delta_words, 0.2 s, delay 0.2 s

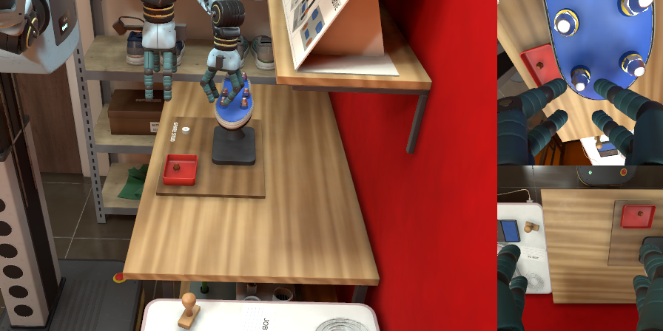R -159 522 1061, 0 100 0, -2 0 100, 112, tips 19 -66 131, 19 66 131, -19 66 131, -19 -66 131. L -41 692 1319, -4 99 -13, 96 1 -29, 25, tips 19 21 131, 19 -21 131, -19 -21 131, -19 21 131. Base. Camera 940, 3 57 82, 100 -5 0

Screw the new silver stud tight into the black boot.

R right 0 tipaway 0 L right 17 up 1 away 3 ccw 58 open 1t500500500i500500500m500500500r500500499 B500500500
